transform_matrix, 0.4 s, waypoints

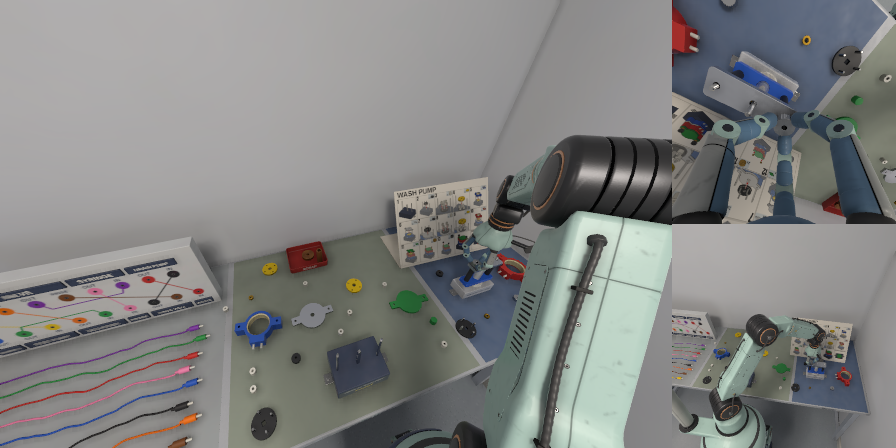R 353 -389 158, -1 0 -100, 0 100 0, 20, tips 0 -17 147, 16 9 146, -16 10 146. Base. Camera 53 183 700, 73 -24 -64, -32 -95 0
matrix: -1.000 0.003 -0.009 0.353 0.003 1.000 0.002 -0.389 0.009 0.001 -1.000 0.158; gripper: 0.020; thumb: 0.000 -0.017 0.147; index: 0.016 0.009 0.146; middle: -0.016 0.010 0.146
base: 0.000 0.000 0.000

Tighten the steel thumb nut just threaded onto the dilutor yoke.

matrix: -0.616 0.788 -0.005 0.353 0.788 0.616 0.003 -0.389 0.005 -0.002 -1.000 0.158; gripper: 0.005; thumb: 0.000 -0.006 0.142; index: 0.004 0.003 0.140; middle: -0.005 0.002 0.140
